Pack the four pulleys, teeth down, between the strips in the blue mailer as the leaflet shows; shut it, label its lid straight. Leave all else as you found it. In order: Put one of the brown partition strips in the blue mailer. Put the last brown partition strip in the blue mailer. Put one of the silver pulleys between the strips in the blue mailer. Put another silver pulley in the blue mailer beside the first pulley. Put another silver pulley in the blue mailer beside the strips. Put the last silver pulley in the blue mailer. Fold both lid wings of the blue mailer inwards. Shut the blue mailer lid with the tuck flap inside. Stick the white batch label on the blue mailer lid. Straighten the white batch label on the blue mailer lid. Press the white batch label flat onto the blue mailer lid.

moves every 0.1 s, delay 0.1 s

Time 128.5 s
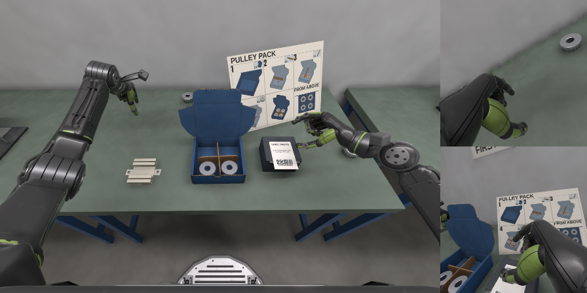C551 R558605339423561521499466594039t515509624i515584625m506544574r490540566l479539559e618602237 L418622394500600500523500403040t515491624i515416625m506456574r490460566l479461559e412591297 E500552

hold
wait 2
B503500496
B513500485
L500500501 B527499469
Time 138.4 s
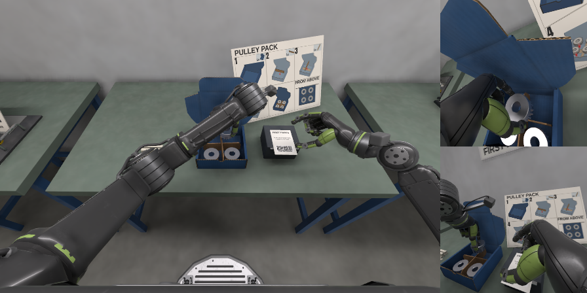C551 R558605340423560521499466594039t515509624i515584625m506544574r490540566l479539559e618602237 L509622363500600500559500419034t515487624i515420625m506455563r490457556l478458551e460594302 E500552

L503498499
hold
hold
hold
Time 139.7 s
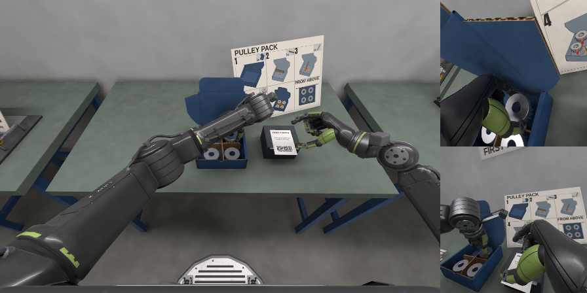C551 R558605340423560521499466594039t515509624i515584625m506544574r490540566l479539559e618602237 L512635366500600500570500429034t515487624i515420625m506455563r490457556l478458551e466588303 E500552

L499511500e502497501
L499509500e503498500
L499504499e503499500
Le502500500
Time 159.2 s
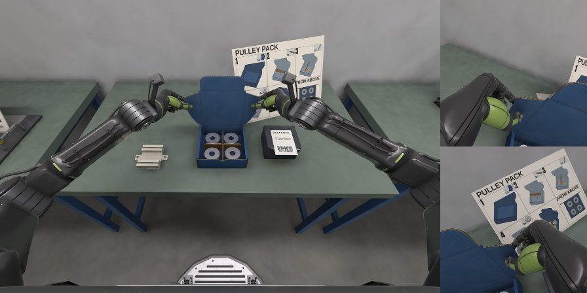C551 R531608378427557538546500589003t515535625i516562625m506543574r490540566l479539560e609584282 L474607378573557537546500411003t515468624i516444626m506456574r490460566l479461560e397594284 E500552

Rt500500499i501496500 Lt499496500i500503500
Rt500499499i501495500 Lt500496500i499500500
Ri500496500 L500499498
Ri500495500 Lt501491497i502512496m500500499r500500499l500499499
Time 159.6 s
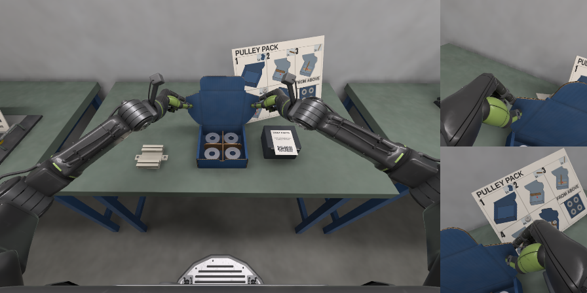C551 R531608378427557538546500589000t515536624i516557625m506543574r490540566l479539560e609584283 L474607378573557537546500411000t515464625i516447626m506456574r490460566l479461560e397594284 E500552

Rt499499500i500495500 Lt502482492i504523490m500500497r500500497l501500498
Rt500501500i501497499 Lt503474488i506530485l501500497
Rt501512496i502488495m500500498r500500498l500500498 Lt503474488i505527486m500500497r500500497l501499497
Rt502523491i504478489m500500497r500500497l500500497 Lt503473488m500500497r500500497l501500497
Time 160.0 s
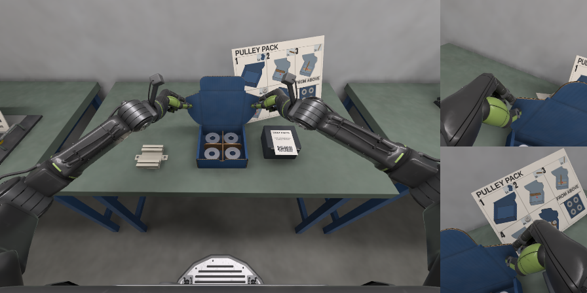C551 R531608378427557538546500589000t515535624i516554626m506543574r490540566l479539560e609584282 L474607378573557537545500411000t515462624i517450625m506456572r490460564l479461558e397594284 E500552

Rt504530487i505477486m500500497 Lm500500497r500500497l500500498
Rt504530487i504480488m500500497r500500497l501500497 Li505526486m500500497r500500497l500500498
Rt504530488i504477488m500500497r500500497 L500498499500500501500
Rt505527488i505475487m500500497l501501498 Lt504474488m500500497r500499497l500499498
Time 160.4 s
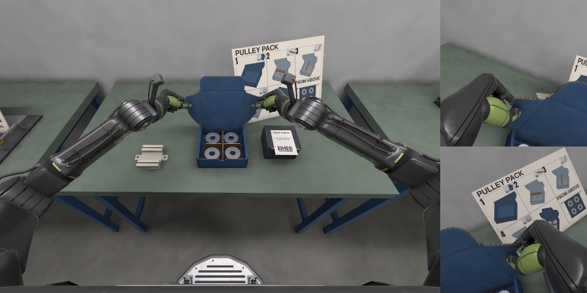C551 R531608377427557537546501589000t514538623i517550624m506543571r490540563l479539557e609584283 L474607378573557537545500411000t515462624i517450625m506456568r491460560l479461555e397594284 E500552

Rm500500497r500500497l500500498
R501499499500502500500 L500499499500498500500
R500499496500508500500i505474486m500500497r500501497l500500498e496505501 L500499496500492500500m500499497r499499498l500499498e505505501
R499499493501514500500e492511502 L501499493501487500500
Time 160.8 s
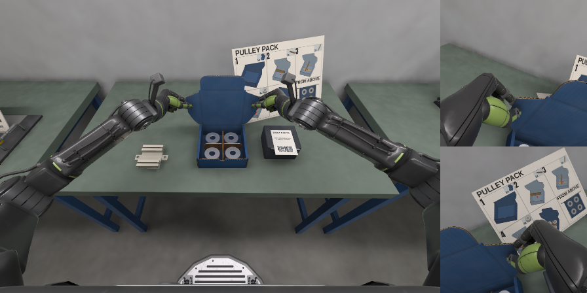C551 R531608377427557538547501588000t514539623i517551625m506544567r490540560l479539554e609584283 L474607378573558537546500411000t515462624i517450625m506456565r491459558l479460553e398594284 E500552

R498500490501517500500m500500497r500501498l500501498 L503500489501483499500
R497500488502517501500 L504500487502482498500r500498499l500499499
R495500487503516503500 L506500487503484497500
R493500487504514504500t506526488m500501499r500501499l500501499 L508500488504487496500
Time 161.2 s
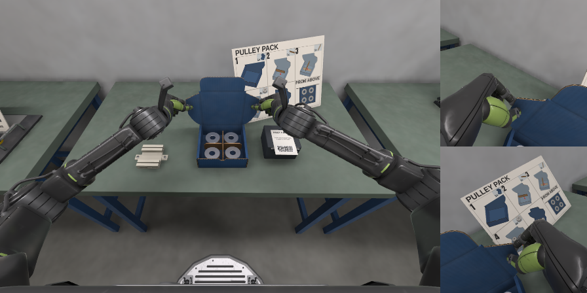C551 R531607375437556554565500576000t514539623i517551625m506544564r490541557l479540552e605590283 L474607375563556554565500424000t515462624i517450625m506455563r490458556l478459551e403601284 E500552

R490500487504511504500 L510499488504489496500
R488500487504509503500 L512499487504491497500
R485501488504507503500t507525489r499501499l500501500 L514500488504494497500
R483502488504505503500 L516500488504495497500e515510499
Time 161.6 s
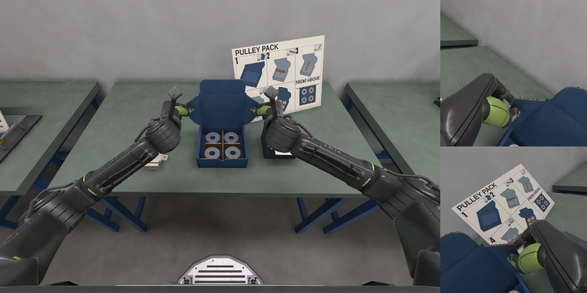C551 R529607370446550568578500562000t514541623i517552625m506544563r490542556l478541551e600597282 L476607370555550567578500437000t514460623i517449625m506455563r490457556l478458550e410608281 E500552

R481503487504504503500 L518501487504495497500e517510499
R480504486504505503500 L518502487505495497500e519512498
R481505486504505503500 L519504486504495497500e520513497
R481507485503505503500 L518506486504495498500
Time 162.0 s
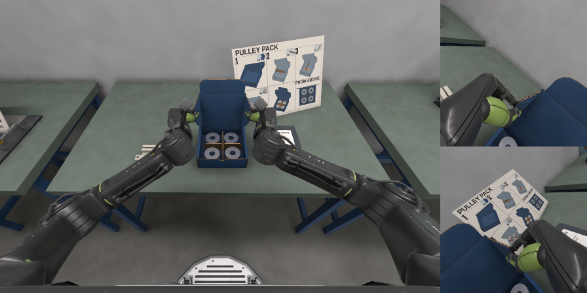C551 R525608366452543576584499554000t516540624i517552625m506545563r489542556l478542551e593603282 L481608366550543575583500445000t516461624i517449625m506455563r490457556l478458550e416613280 E500552

R482509485503505502500e481512500 L517508486504495498500
R483511485503503502500 L516509486503496498500
R485514485502501502500 L514512486502499498500
R486516485501499502500e490516488 L512514486501501498500
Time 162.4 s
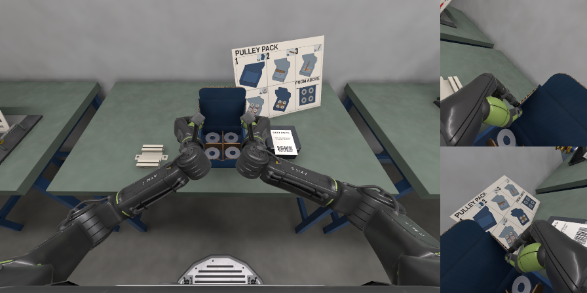C551 R521610361459537584590499544000t517540624i517553626m506545563r489542556l478542551e587608282 L484610361542537583589501455000t517462624i517448626m506455563r490457556l478458550e423618278 E500552

R487517485500498501500t501526488i505470485r500501500e490518484 L511515486501502499500
R488517486500498501500 L510516486501502499500
R489519488500496501500 L508517488500503498500
R491520489500495501500e500511483 L507518490500504498500
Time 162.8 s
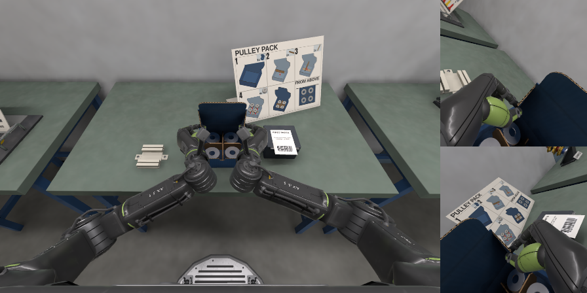C551 R520615356463533587592499540000t517540624i517556627m506545563r490543556l478542551e583615277 L485615356539533586591501458000t516462624i516447626m506455563r490457556l478458550e424621274 E500552

R492520490499495501500e499513480 L506518490500505499500
R493520491499494501500e502510482 L505518491500505499500
R497518492498493501500e508507482 L501516493499506500500
R501515494497492500500t503524489e510504482 L498513494498507500500
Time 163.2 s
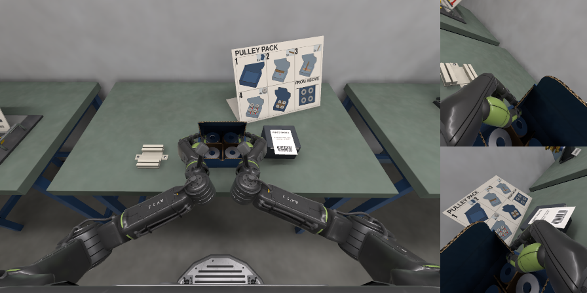C551 R520622352461531587591499542000t516541623i517557627m506545563r490543556l478542551e584619270 L485622352541530586590501457000t515462624i516447626m506455563r490457556l478458550e422623269 E500552

R499509496 L499508496497506500500
R497506497
hold
hold
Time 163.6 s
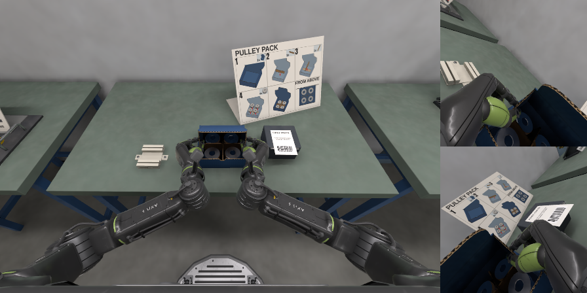C551 R521625350457531585589499545000t515541623i517556627m506545563r490543556l478542551e586621265 L484625350544532584588501453000t514462624i517447626m506455563r490457556l478458550e418622266 E500552

Rt505524489i505467483
Lt503485494i503519492
L503502499t500497499i500503499
R496503498 Lt500502500i500498500
R497503498 L502502499t500503500i499496500
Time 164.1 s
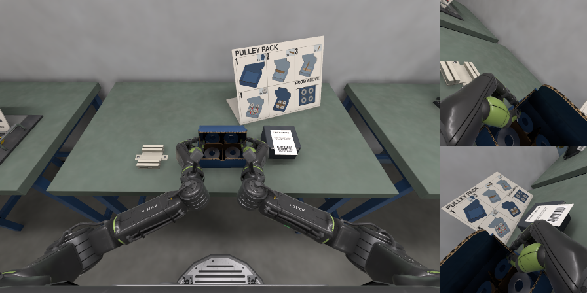C551 R521625350457531585589499545000t515541623i517556627m506545563r490543556l478542551e586621264 L484625350545532584588500453000t514463624i517447626m506455563r490457556l478458550e418622266 E500552

L501501499t500508500i499491499m500500502r500501501l500501501
R496503498 Lt500518500i498480498r500501502l501503503
R497503498 L499500499500501500500t501513500i499480497m500501507r500502506l500501504
R498503498t506524489 Li499488499m500501504r500501504l501502504
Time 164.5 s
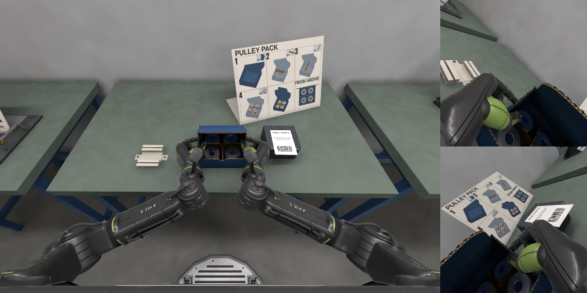C551 R522625350457531585589499546000t515541623i517555627m506545563r490543556l478542551e586620264 L484625350546533583587500451010t514471624i516436626m506455564r490458557l478459551e417622266 E500552

L498499499t501501500i500499500m500501508r500503504l501501505
R498503498499498500500 Lr500501505l501501504
R497503498500498500500 L498499496t500500501i500504501l500500503
R497503498500497500500 L496499487i500502501m500500502r500499503e492499495
